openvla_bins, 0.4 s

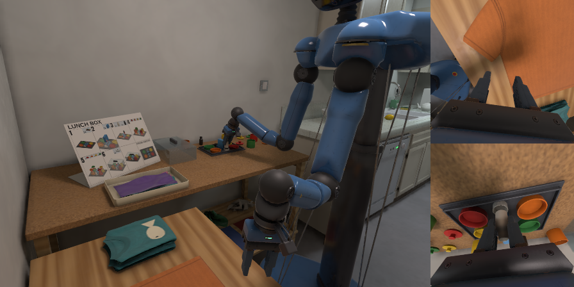R 73 -8 1579, -25 76 60, -83 14 -53, 25. L 102 306 606, -15 95 28, -98 -11 -14, 47. Base. Camera 516, 2 -96 -29

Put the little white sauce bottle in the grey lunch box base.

128 140 132 128 126 129 57 128 128 128 128 128 128 128 128 128 128
